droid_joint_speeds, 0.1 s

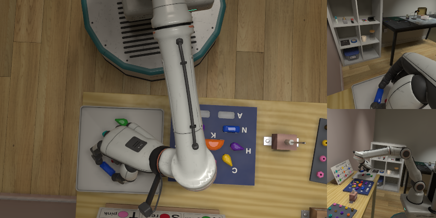R joints -1 25 80 -82 114 121, 640 -195 54, 32 -42 -85, -79 -61 0, 22, tips 21 37 177, 21 97 178, 9 64 89, -14 60 80, -31 60 72. Torso joints 285. Base. Camera 579 -42 1011, -7 1 -100, 15 99 0

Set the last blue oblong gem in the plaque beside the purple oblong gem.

[-0.31, -0.40, 0.49, 0.07, -0.14, 0.09, 0.95, 0.000, 0.000, 0.000, 0.000, 0.000, 0.000, 0.000, 0.000, 0.000, 0.000, 0.000, 0.000, 0.000, 0.000, 0.000, 0.000, 0.000, 0.000, 0.00]
